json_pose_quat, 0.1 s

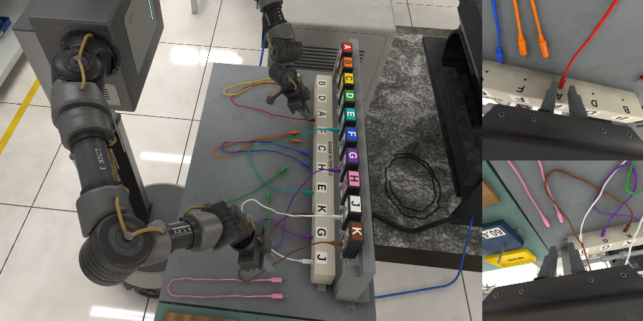R 507 -435 137, 50 0 -87, 0 100 0, 22. L 607 168 60, 50 0 -87, 0 100 0, 22. Base. Camera 473 -879 1178, -6 59 -81, 99 11 1
{"right": {"position": [0.507, -0.435, 0.137], "rotation": [0.257, 0.001, 0.966, -0.002], "gripper": 0.022}, "left": {"position": [0.607, 0.168, 0.060], "rotation": [0.258, 0.001, 0.966, 0.000], "gripper": 0.022}, "base": [0.000, 0.000, 0.000]}

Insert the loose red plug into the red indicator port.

{"left": {"position": [0.585, 0.194, 0.084], "rotation": [0.258, 0.028, 0.966, -0.007]}}
